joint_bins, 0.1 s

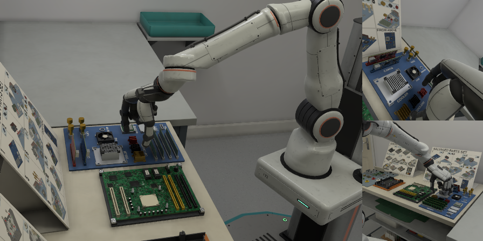R joints 19 10 108 -58 62 75, 555 -282 64, 4 3 -100, 5 -100 -3, 50, tips 21 19 177, 21 118 178, 9 62 105, -14 57 94, -30 55 85. Torso joints 357. Base. Camera 1209 690 791, -56 -66 -49, -80 60 11

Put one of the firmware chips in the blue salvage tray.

128 125 132 132 119 124 69 128 131 122 128 124 122 128 128 128 128 128 128 128 128 128 128 128 128 128
